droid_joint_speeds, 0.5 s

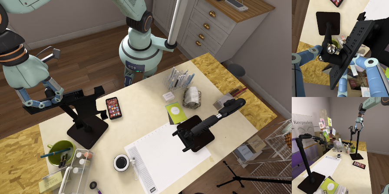R joints 15 29 58 11 81 -60, 592 -116 431, 14 12 -98, 71 68 19, 40, tips 0 -52 146, 8 14 140, -9 14 140. Torso joints 291. Camera 722 208 827, -50 -7 -87, -26 96 7

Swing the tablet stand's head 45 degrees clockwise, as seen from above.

[-0.01, 0.03, 0.00, -0.01, -0.05, 0.07, 0.83, 0.000, 0.000, 0.000, -0.012, 0.007, -0.006, 0.010, 0.011, -0.003, -0.001]
